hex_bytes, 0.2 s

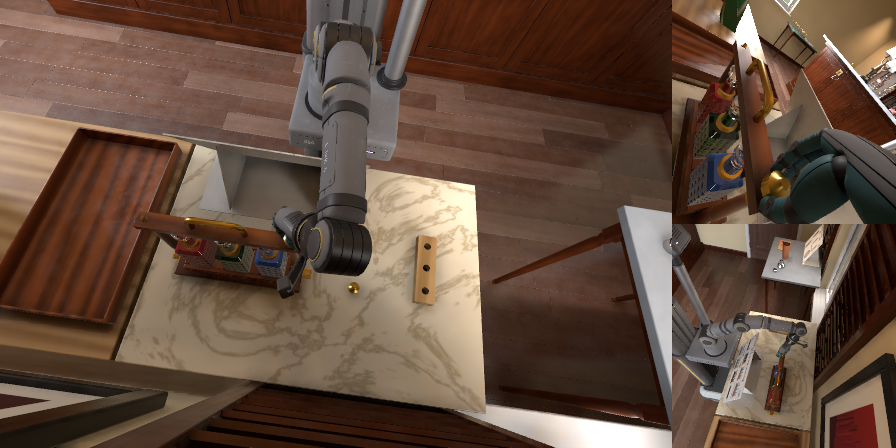R -39 548 198, 0 100 0, -58 0 81, 23, tips 12 20 104, 21 55 106, 5 57 105. Base. Camera 802, 7 92 39, 100 -8 0

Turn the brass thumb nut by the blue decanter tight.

8008037FE7F07FA3E0B068027ED7FE801815804801812804800800800
